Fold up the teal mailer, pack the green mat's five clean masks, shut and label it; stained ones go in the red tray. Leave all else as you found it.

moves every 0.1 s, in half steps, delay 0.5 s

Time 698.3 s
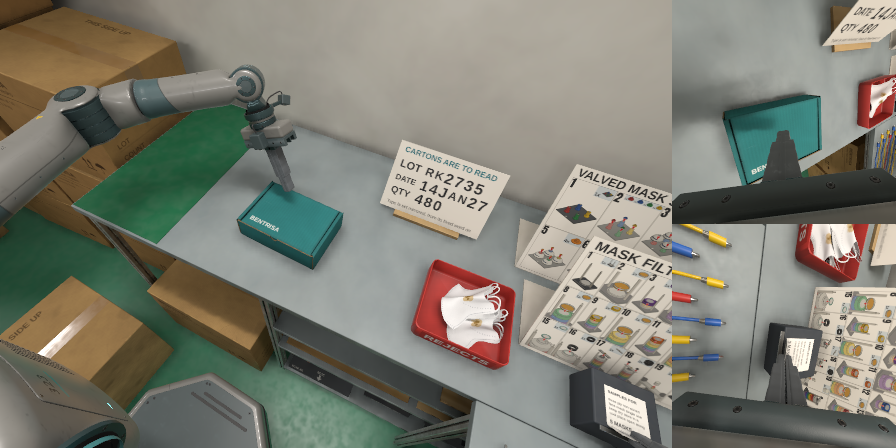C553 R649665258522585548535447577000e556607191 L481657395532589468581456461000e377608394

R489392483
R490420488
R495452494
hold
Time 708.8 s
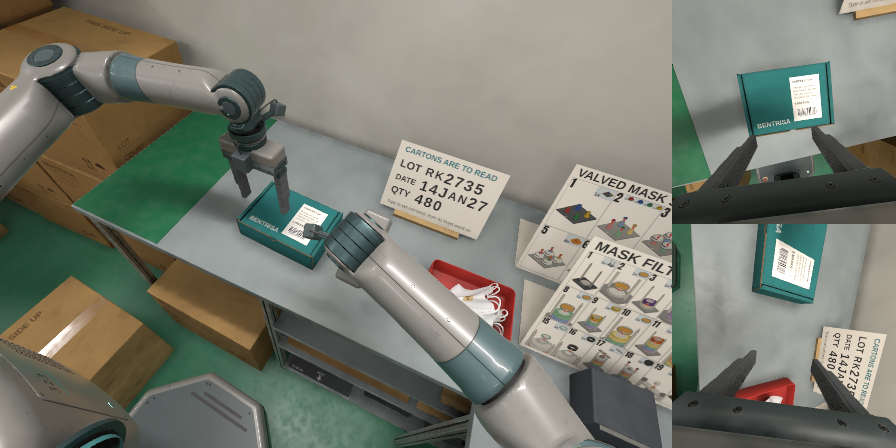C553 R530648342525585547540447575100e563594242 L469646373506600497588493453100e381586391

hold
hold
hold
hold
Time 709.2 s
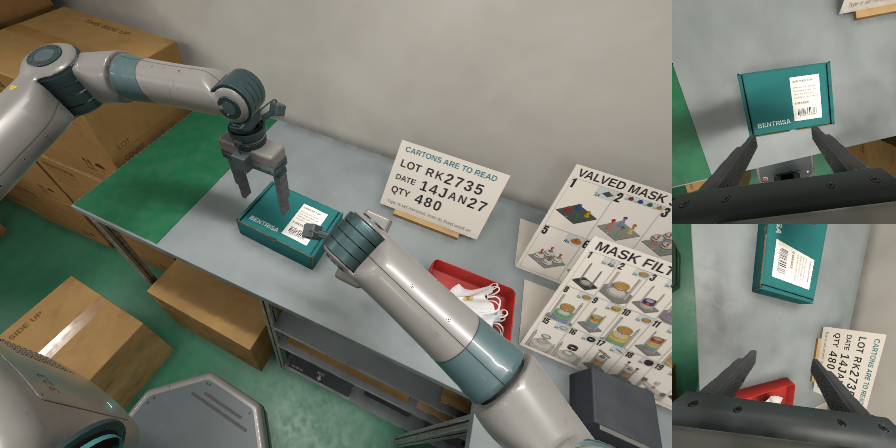C553 R530648342525585547540447575100e563594242 L469646373506600497588493453100e381586391

hold
hold
hold
hold
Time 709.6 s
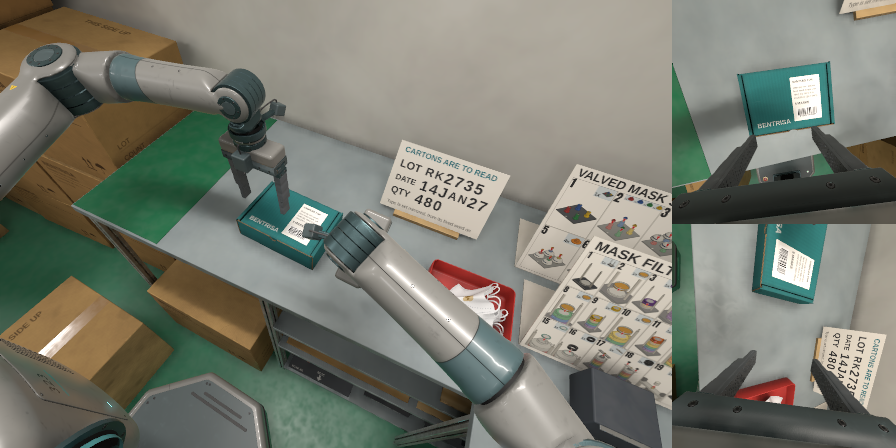C553 R530648342525585547540447575100e563594242 L469646373506600497588493453100e381586391

done
